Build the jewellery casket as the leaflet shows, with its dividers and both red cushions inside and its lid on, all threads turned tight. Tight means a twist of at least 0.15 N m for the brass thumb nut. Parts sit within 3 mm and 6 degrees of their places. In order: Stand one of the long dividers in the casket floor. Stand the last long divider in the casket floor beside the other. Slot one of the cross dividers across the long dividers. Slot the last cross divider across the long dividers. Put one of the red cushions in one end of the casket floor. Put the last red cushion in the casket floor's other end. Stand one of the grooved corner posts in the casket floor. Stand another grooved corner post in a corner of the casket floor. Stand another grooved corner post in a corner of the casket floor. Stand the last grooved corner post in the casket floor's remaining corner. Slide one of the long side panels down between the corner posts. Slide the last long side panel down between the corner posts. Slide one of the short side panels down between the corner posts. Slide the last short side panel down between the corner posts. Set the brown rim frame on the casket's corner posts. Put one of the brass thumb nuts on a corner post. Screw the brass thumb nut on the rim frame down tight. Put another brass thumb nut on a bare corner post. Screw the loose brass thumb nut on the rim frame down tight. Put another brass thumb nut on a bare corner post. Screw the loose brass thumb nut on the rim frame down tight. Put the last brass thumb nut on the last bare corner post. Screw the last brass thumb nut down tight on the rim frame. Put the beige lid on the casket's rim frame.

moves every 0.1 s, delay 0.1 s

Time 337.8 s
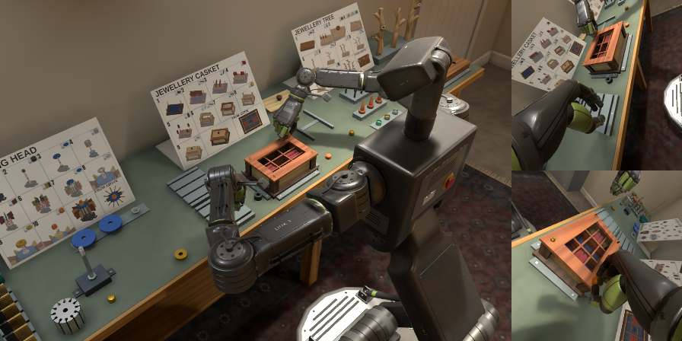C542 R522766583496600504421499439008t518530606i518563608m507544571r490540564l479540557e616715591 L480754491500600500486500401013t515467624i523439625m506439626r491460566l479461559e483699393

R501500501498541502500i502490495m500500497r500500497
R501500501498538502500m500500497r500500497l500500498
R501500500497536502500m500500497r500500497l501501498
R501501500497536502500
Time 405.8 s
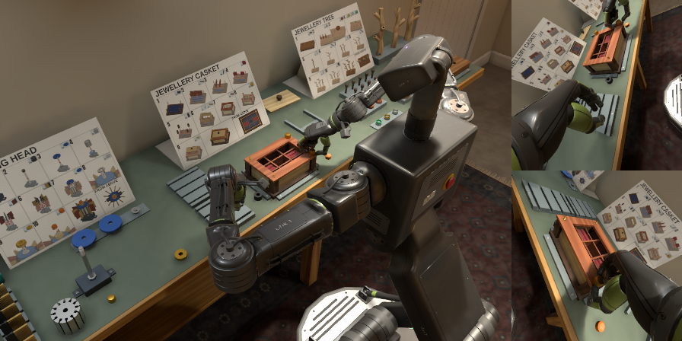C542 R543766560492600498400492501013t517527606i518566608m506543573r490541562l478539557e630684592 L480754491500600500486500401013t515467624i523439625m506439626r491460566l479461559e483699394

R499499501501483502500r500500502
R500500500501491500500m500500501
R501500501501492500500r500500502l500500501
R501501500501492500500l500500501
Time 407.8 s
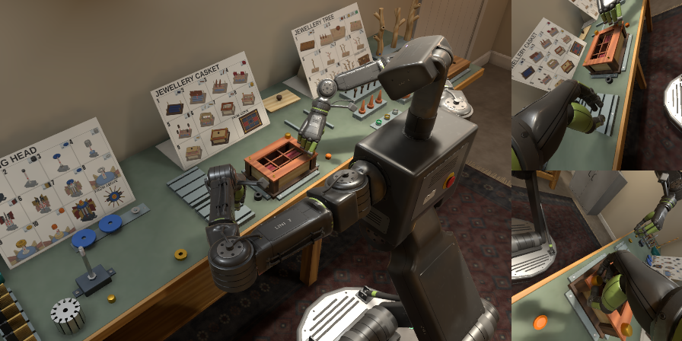C542 R543766561490599498482496402013t517527606i518567608m506544574r490540566l478539559e619696593 L480754491500600500486500401013t515467624i523439625m506439626r491460566l479461559e483698394

R501500499506446500500e454498491
R502501500506447500500
R502501500506455500500e464494489
R502502500505466500500 Le500501500
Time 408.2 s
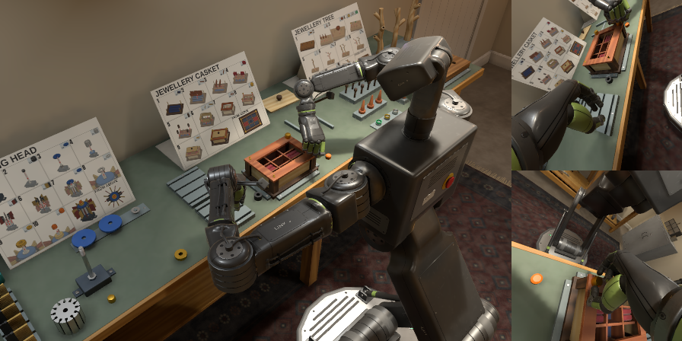C542 R543766560491600497554503416013t517527606i518567608m506544574r490540566l478539559e601696589 L480754491500600500486500401013t515467624i523439625m506439626r491460566l479461559e483698394

R501501501503480500500e485494494
R502502501
hold
hold
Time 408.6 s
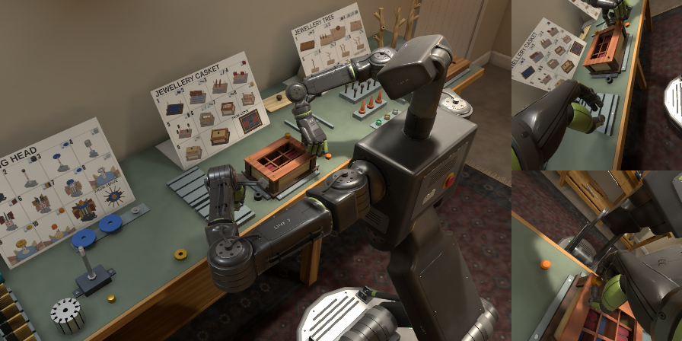C542 R543766561491600498568505427013t517527606i518567608m506544574r490540566l478539559e597696587 L480754491500600500486500401013t515467624i523439625m506439626r491460566l479461559e483698394

hold
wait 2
Rt500505500i500495500
R502500500500503500500
R501500500499513500500t500503500i500495500
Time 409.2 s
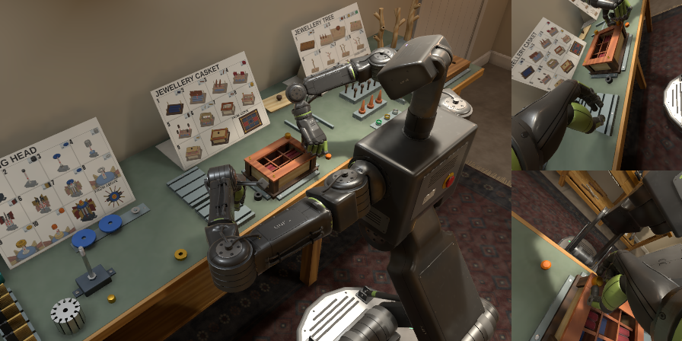C542 R543766561491600498566505425009t517529607i518563608m506544574r490540566l478539559e598695587 L480754491500600500486500401013t515467624i523439625m506439626r491460566l479461559e483698394

R501501500497524500500t500498500e516500506 Le500501500
R502501500496536500500t501505497i501494497m500500499r500501499l501500499
R502500501496545500500t502512494i502489493m500500497r500500497l501500497e536500511 Le500501500
R501500501495548500500t502517492i503485491
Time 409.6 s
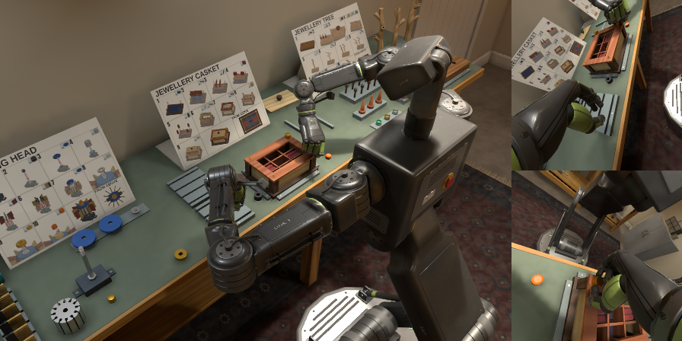C542 R543766561491600499522501403008t517530606i518562608m506544573r490540565l479539558e609696591 L480754491500600500486500401013t515467624i523439625m506439626r491460566l479461559e483698394

R500500501495548500500m500500497r500500497e540497507 Le500501500
R500500501495540500500t502517492i504482490m500500497r500500497l500500498
R500500501496532501500m500500497r500500497l500500498
R500500500497528500500m500500497r500500497l500501498e521493501
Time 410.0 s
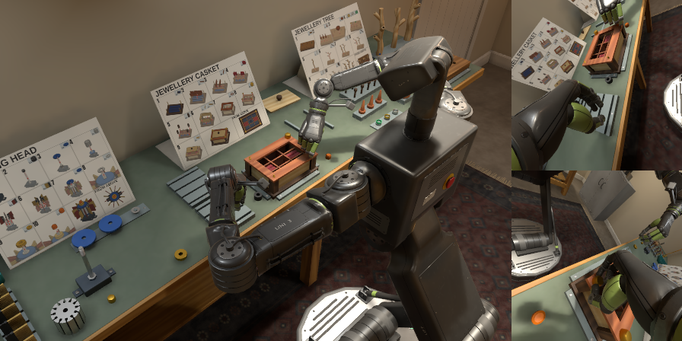C542 R543766561491600498458494409007t517531606i517563609m506544569r491540561l479540555e623696593 L480754491500600500486500401013t515467624i523439625m506439626r491460566l479461559e483699394

R500500500497527500500i504482488m500500497r500500497l500501498
R500500501497527500500
R500500501497528500500m500500497r500501498l500501498e514482499
R500500500497528500500
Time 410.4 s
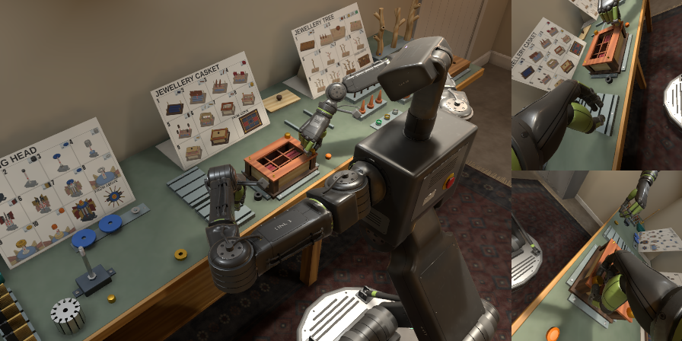C542 R543766561491600498425492434007t517531606i518563610m506544565r491540558l478541552e630691593 L480754491500600500486500401013t515467624i523439625m506439626r491460566l479461559e483699394

R500500500497526500500e503477497
R500499499498521501500t502516493m500501498r499501499l500501499
R500499499498517501500e496478496
R500499499498514500500e494481496
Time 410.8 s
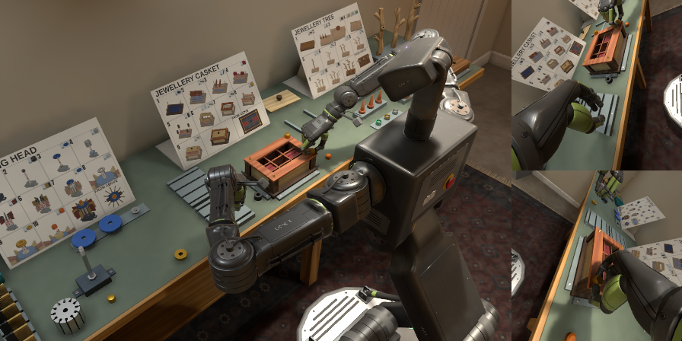C542 R543766561491600499410491457008t517531606i518563610m506545563r490541557l478542551e629681592 L480754491500600500486500401013t515467624i523439625m506439626r491460566l479461559e483699394

R501500498497514500500i504481487r500501499e499491498
R501500497497517500500
R501500498497522500500
R501501500497526500500
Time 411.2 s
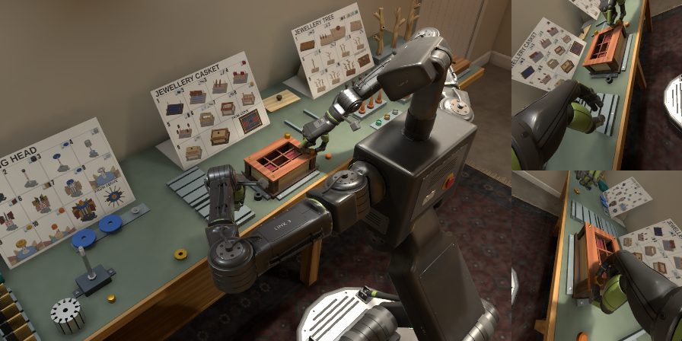C542 R542766561491600498402491482008t516531606i517563610m506545563r490542556l478542551e633686593 L480754491500600500486500401013t515467624i523439625m506439626r491460566l479461559e483699394

R501501501497527500500
R502501501497528500500
R501501501497528500500
R501501501497528500500
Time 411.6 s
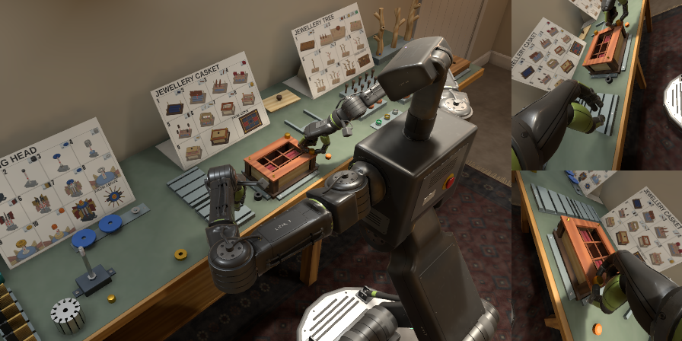C542 R542766561491600498404492528008t516531606i517563610m506545563r490542556l478542551e634698593 L480754491500600500486500401013t515467624i523439625m506439626r491460566l479461559e483699394

R501501501497528500500e485509501
R501501501497528500500
R502501500497527500500
R502501500497527500500
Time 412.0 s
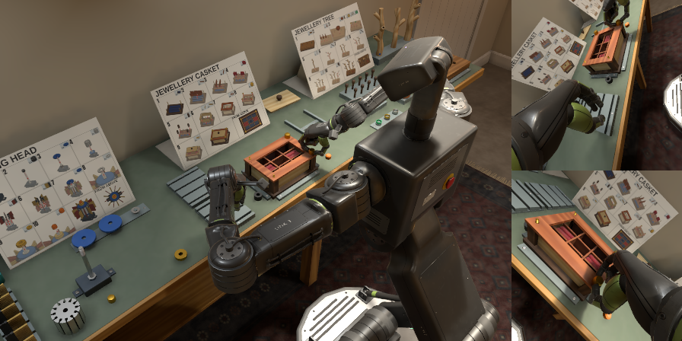C542 R542766561491600498420494560008t516531607i517563609m506545563r490542556l478542551e627703593 L480754491500600500486500401013t515467624i523439625m506439626r491460566l479461559e483699394

R502501500497528499500e472504498
R502501500498528499500
R502501500498528500500e471503496
R502501500497527500500
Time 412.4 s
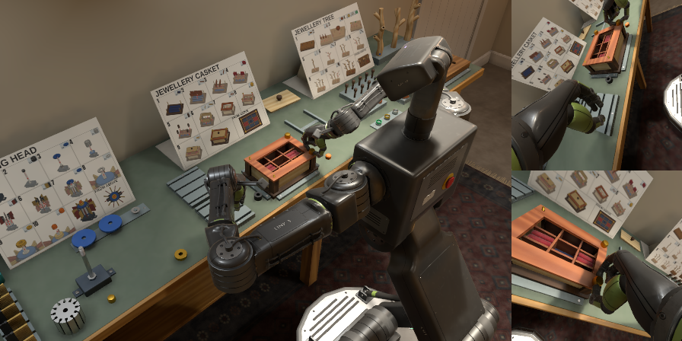C542 R542766561491600498451497587008t514531607i518562609m506545563r490542556l478542551e615706592 L480754491500600500486500401013t515467624i523439625m506439626r491460566l479461559e483699394

R503501500497527499500t506516492i504482487r500501500e474503494
R503501499497528499500
R502501499497528500500e475498493
R501501499497527500500e474486493
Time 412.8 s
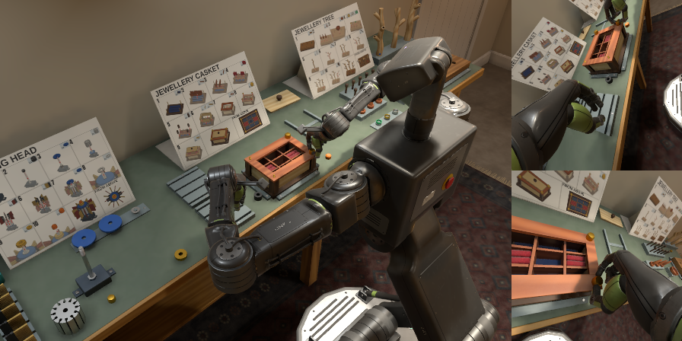C542 R542766562491600498491501600007t514531607i519562608m506545563r490543556l478542551e604707589 L480754491500600500486500401013t515467624i523439625m506439626r491460566l479461559e483699394

R501501499498527499500e475484493
R502500500501492500500e508505502
hold
R502501501 L503500501
